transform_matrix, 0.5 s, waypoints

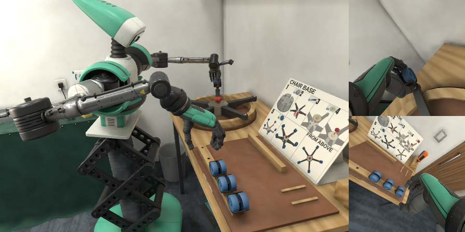R 386 -427 263, -1 0 -100, 97 26 -1, 49, tips 15 15 124, 21 79 125, 4 79 125, -13 80 122, -28 81 109. L 500 584 115, 4 9 -100, -6 -99 -9, 44, tips 15 -19 124, 21 -78 125, 4 -78 125, -12 -79 122, -28 -74 109. Base. Camera 395 -1041 637, -12 90 -41, 99 9 -9
right matrix: -0.262 0.965 -0.015 0.386 0.965 0.262 0.000 -0.427 0.004 -0.014 -1.000 0.263; gripper: 0.049; thumb: 0.015 0.015 0.124; index: 0.021 0.079 0.125; middle: 0.004 0.079 0.125; ring: -0.013 0.080 0.122; little: -0.028 0.081 0.109
left matrix: 0.997 -0.065 0.041 0.500 -0.068 -0.994 0.085 0.584 0.035 -0.088 -0.996 0.115; gripper: 0.044; thumb: 0.015 -0.019 0.124; index: 0.021 -0.078 0.125; middle: 0.004 -0.078 0.125; ring: -0.012 -0.079 0.122; little: -0.028 -0.074 0.109
base: 0.000 0.000 0.000

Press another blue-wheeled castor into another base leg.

right gripper: 0.050
left matrix: 0.997 -0.065 0.039 0.501 -0.068 -0.994 0.086 0.583 0.033 -0.088 -0.996 0.092; gripper: 0.027; thumb: 0.018 -0.062 0.108; index: 0.021 -0.053 0.119; middle: 0.005 -0.064 0.122; ring: -0.012 -0.072 0.121; little: -0.027 -0.074 0.109
